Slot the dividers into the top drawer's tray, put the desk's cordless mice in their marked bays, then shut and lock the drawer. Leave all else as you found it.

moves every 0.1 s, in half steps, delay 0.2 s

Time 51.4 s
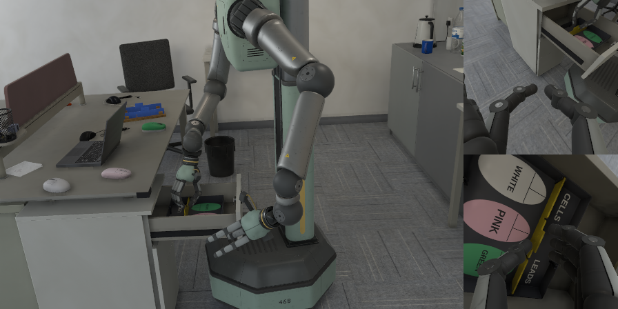C522 R447709655482594470416469455025t500478645i523521646m500521647r477519646e479630757 L492686554439557555567500574009t500515645i523398629m500488647r477399631e551579561

R520464555t500501500m500499500r500499500
R528470573r500501500
R532474586t500505498i500497499m500498499r500498499
R535476597t500501500i500499500m500499500r500500501e524474596
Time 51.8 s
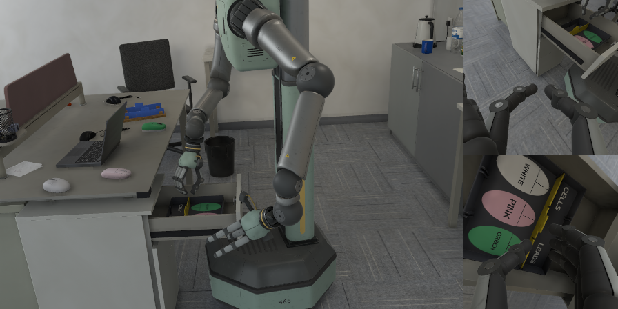C522 R451700666482594470416469455024t500478645i523520646m500520646r477519646e484630769 L492686554439557555567500574009t500515645i523398629m500488647r477399631e551579561

R536476600t500501500r500500501e521466598
R537476598t500508498i500496499m500496499r500497499
R537474598t500500501i500499501m500500501r500499500
R537474598t500501500i500499500m500499500r500498500
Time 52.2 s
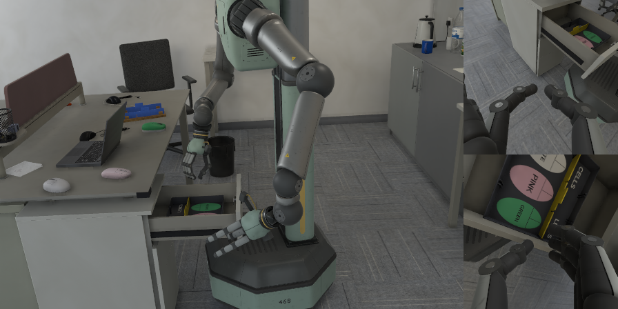C522 R458695687482594470416469455020t500481644i523518646m500519646r477518646e490622791 L492686554439557555567500574009t500515645i523398629m500488647r477399631e551579561

R537474598t500506498i500496499m500496499r500495499
R537476598t500500501i500499500m500499500r500499500e509422590
R536476600t500498501r500501500e507412586
R534476599e508408580
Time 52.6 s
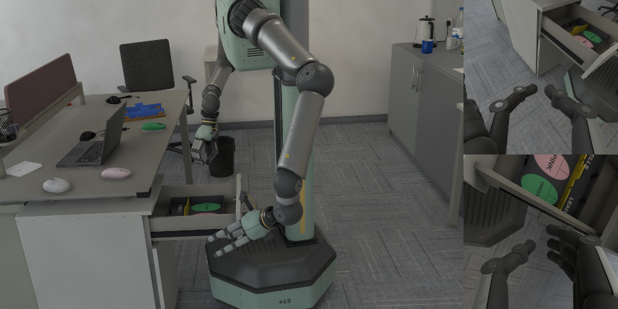C522 R466689709482594470416469455013t500485643i523515646m500516646r477515646e493608811 L492686554439557555567500574009t500515645i523398629m500488647r477399631e551579561

R537476598e508402573
R537474598i500501500
R535474597
R537476598
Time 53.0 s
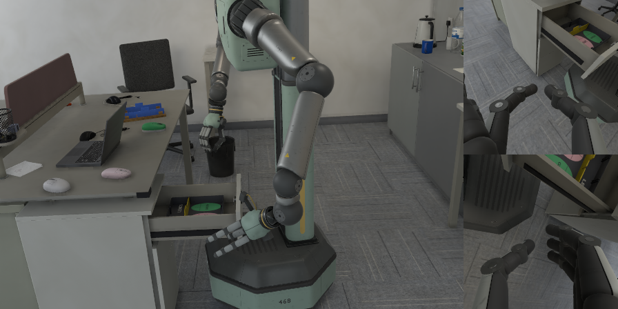C522 R475683733482594470416469455017t500482645i523517646m500517646r477517646e495586827 L492686554439557555567500574009t500515645i523398629m500488647r477399631e551579561

R536476600499498502500
R535474597
R535476597
R537476598
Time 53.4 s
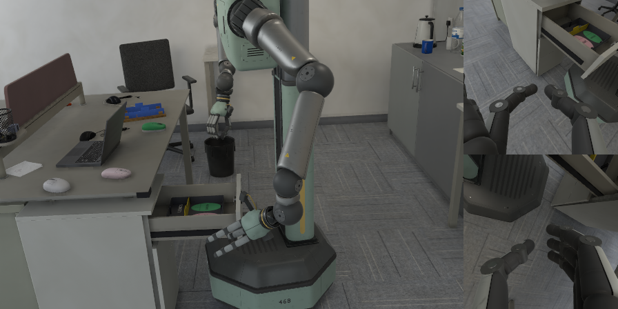C522 R482678752482593469416469455018t500482645i523517646m500517646r477517646e491561835 L492686554439557555567500574009t500515645i523398629m500488647r477399631e551579561

R536476600
R535476597
R535476597
R537476598
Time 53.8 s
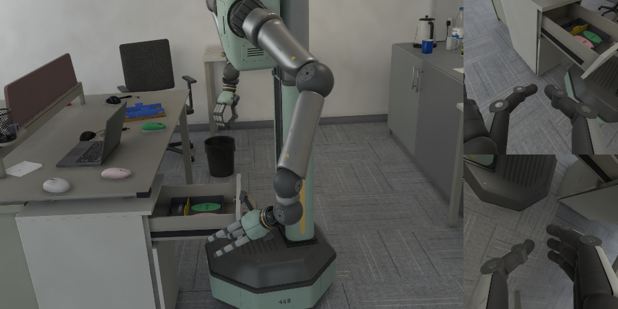C522 R490672774482593469416469455018t500482645i523517646m500517646r477517646e485543836 L492686554439557555567500574009t500515645i523398629m500488647r477399631e551579561

R535476597
R536476600
R537476598
R535476597
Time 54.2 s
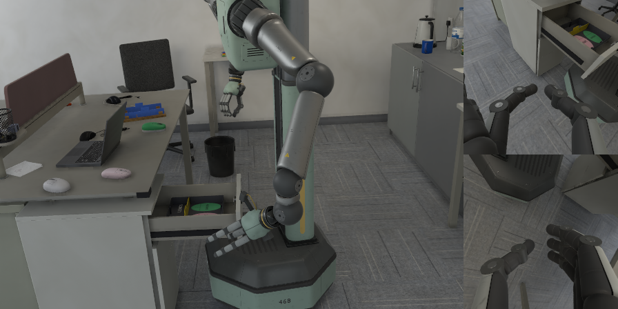C522 R498666798482593469416469455018t500482645i523517646m500517646r477517646e480533834 L492686554439557555567500574009t500515645i523398629m500488647r477399631e551579561

R537476598
R538476597
R533478589
R528480577
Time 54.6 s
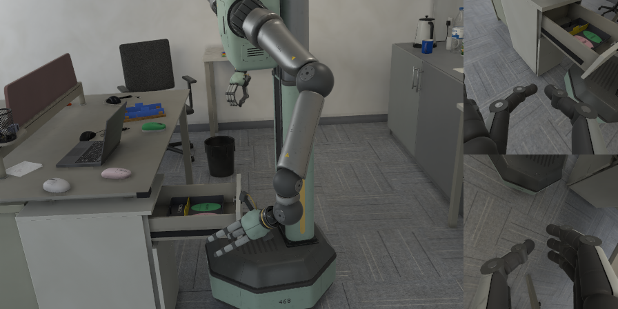C522 R505661817482593469416469455018t500482645i523517646m500517646r477517646e479530833 L492686554439557555567500574009t500515645i523398629m500488647r477399631e551579561

R523484561
R516490541
R510494524
R505498512
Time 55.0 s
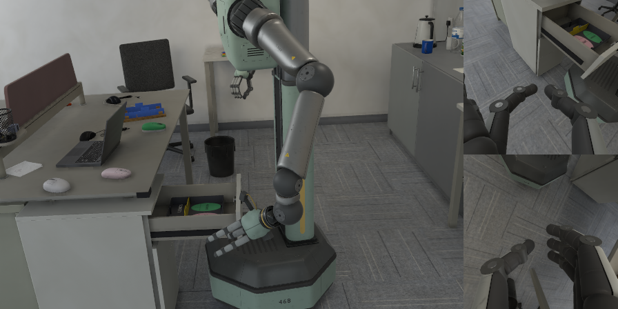C522 R510658831482593469416469455018t500482645i523517646m500517646r477517646e481532834 L492686554439557555567500574009t500515645i523398629m500488647r477399631e551579561

hold
hold
hold
hold
hold
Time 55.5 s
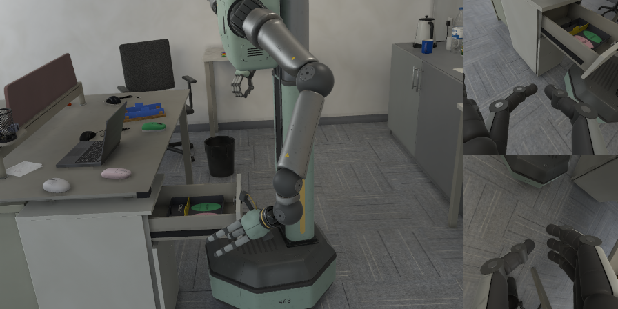C522 R511657832481593469416469455018t500482645i523517646m500517646r477517646e481532834 L492686554439557555567500574009t500515645i523398629m500488647r477399631e551579561

R498500499
hold
hold
R500500500
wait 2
R500494500e500492500 L500492500e499486497
R500482500e500480500 L500480500e499476497
R500468500e500468500 L500468500e500466500
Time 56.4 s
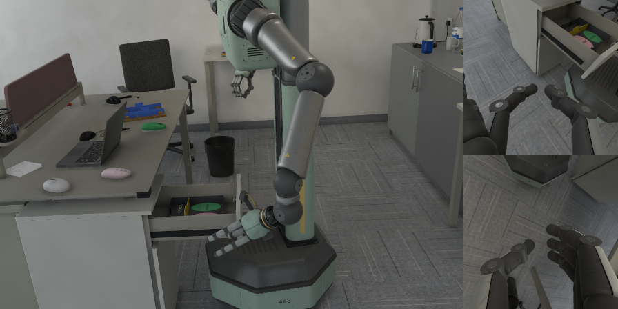C522 R511657832481593469416469455018t500482645i523517646m500517646r477517646e481531834 L492686554439557555567500574009t500515645i523398629m500488647r477399631e551578561

R500458500e498458499 L500458500e503458499
R500448500e495452497 L500450500e507452499
R500452500e497456498 L500452500e504456500
R503456499e498458499 L500456500e502458501
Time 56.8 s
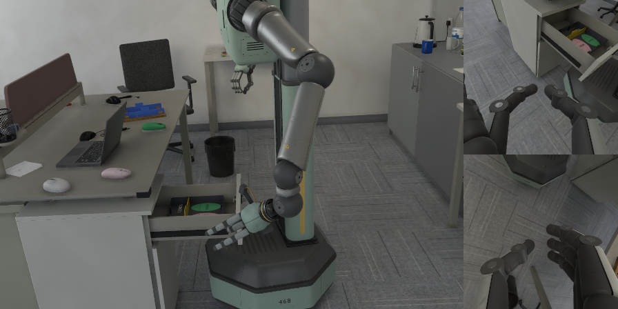C522 R510649832482593470416469455018t500482645i523517646m500517646r477517646e480522833 L492678554439557555567500574009t500515645i523398629m500488647r477399631e552569560

R500458500e500458500 L500456500e500458500
R500458500e500458500 L501458503e500458500
R500460500e500458500 L499460502e500458500
R500462500e500462500 L500462500e498462499
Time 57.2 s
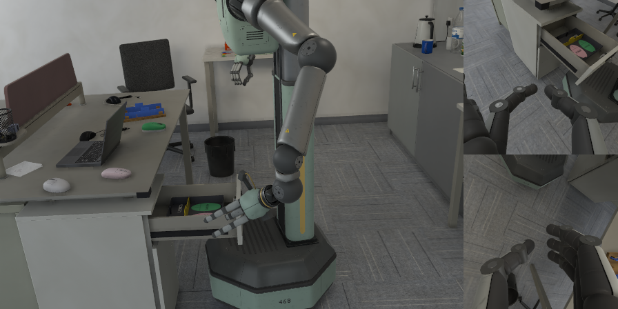C522 R510640832481593469416469455018t500482645i523517646m500517646r477517646e480513833 L492668554439557555567500574009t500515645i523398629m500488647r477399631e552560560

R500462500e500462500 L500462500e497462501
R502460501e500458500 L500460500e500460500
R500462500e500460500 L500460500e500462500
R500460500e498460499 L500460500e500462500
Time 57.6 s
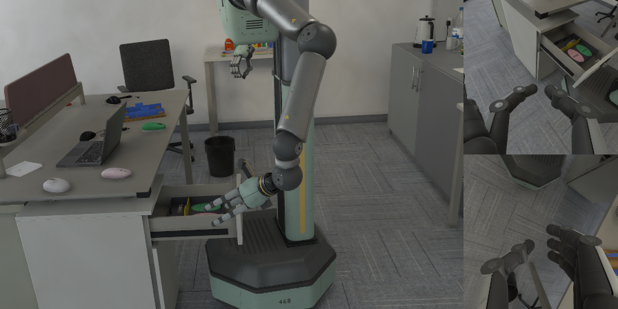C522 R511631832482593469416469455018t500482645i523517646m500517646r477517646e480505833 L492659554439557555567500574009t500515645i523398629m500488647r477399631e552551560

R500460500e500460500 L500460500e500462500
R500462500e500462500 L500462500e498462499
R500470500e503468502 L500470500e493468501
R500482500e503478502 L500482500e493480501
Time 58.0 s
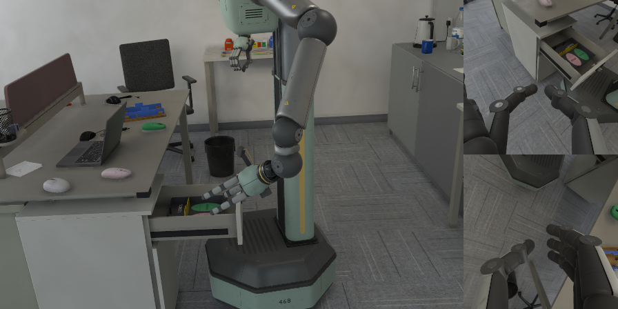C522 R510622832481593469416469455018t500482645i523517646m500517646r477517646e480496833 L492651554439557555567500574009t500515645i523398629m500488647r477399631e552543560

hold
hold
hold
hold
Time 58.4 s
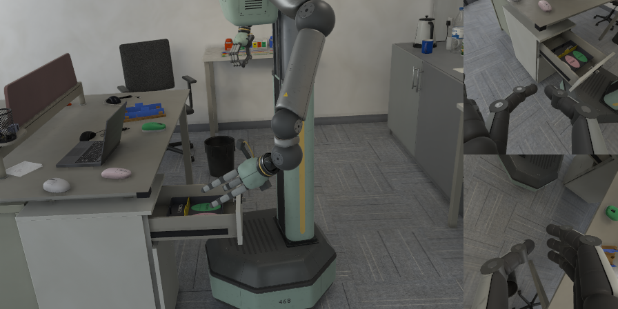C522 R510619832481593469416469455018t500482645i523517646m500517646r477517646e481494834 L492648554439557555567500574009t500515645i523398629m500488647r477399631e551540560

hold
B500500501
B500498506
B499496514
B499493523
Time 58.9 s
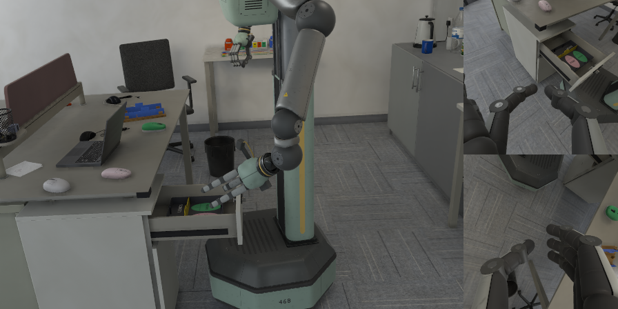C522 R510619832482593469416469455018t500482645i523517646m500517646r477517646e480493834 L492648554439557555567500574009t500515645i523398629m500488647r477399631e552540561

B499491531
B498489539
B498487545
B498485552
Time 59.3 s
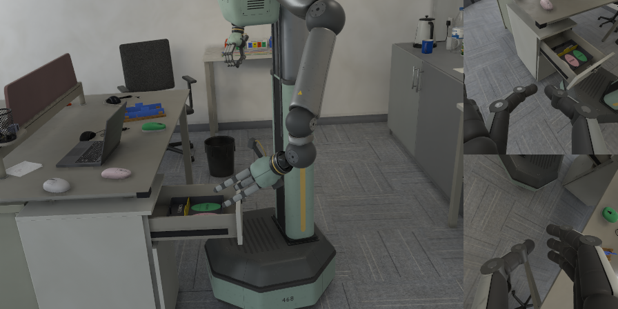C522 R499619834484593468420469448018t500482645i523517646m500517646r477517646e467493833 L503648555435557550561500579009t500515645i523398629m500488647r477399631e564540568

B498483558
B498481565
B498479570
B498478574
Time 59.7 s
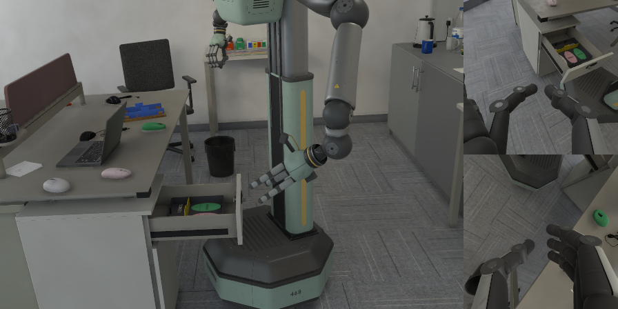C522 R476619834489593466430469436018t500482645i523517646m500517646r477517646e444493828 L526648560428557539547500588009t500515645i523398629m500488647r477399631e585540584

B498478575
B498477580
B497477582
B497477582
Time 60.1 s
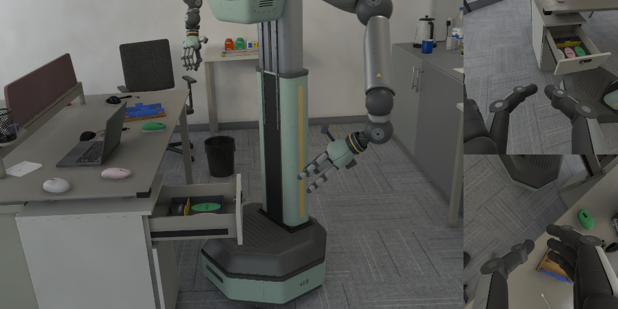C522 R445619829498593464446469422018t500482645i523517646m500517646r477517646e414493815 L555648574421557521526500597009t500515645i523398629m500488647r477399631e608540610

B498476582
B498476581
B498477579
B498478576
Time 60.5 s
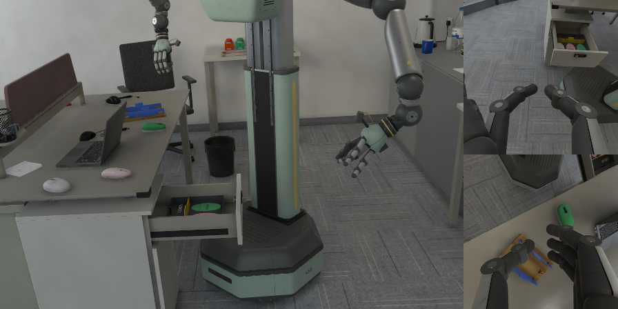C522 R413619816506593465467469411018t500482645i523517646m500517646r477517646e387493794 L584648595418557501501500600009t500515645i523398629m500488647r477399631e626540644

B498479572
B497481568
B498482563
B498483558
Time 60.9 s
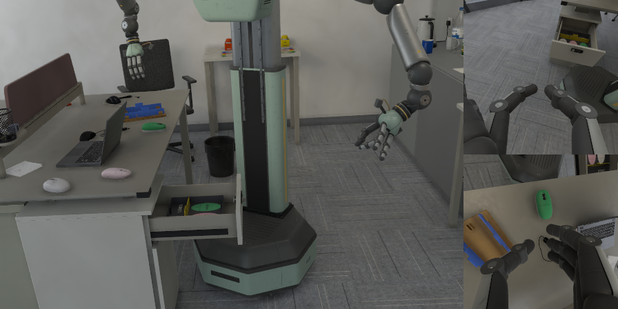C522 R387619796514593467488469406018t500482645i523517646m500517646r477517646e367493770 L604648621420557482478500598009t500515645i523398629m500488647r477399631e633540677

B498485551
B498487545
B499489538
B499492529
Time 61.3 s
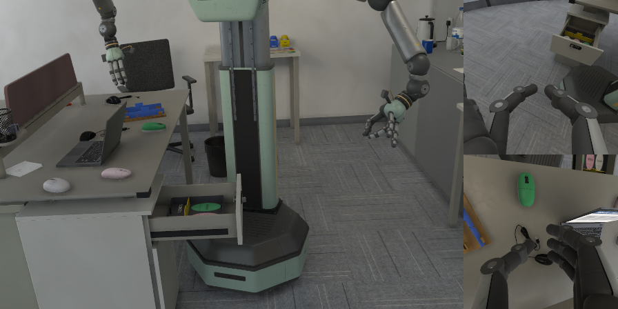C522 R372619779520593470505469405018t500482645i523517646m500517646r477517646e357493751 L615648642424557469462500593009t500515645i523398629m500488647r477399631e634540701

B499495520
B499497513
hold
hold
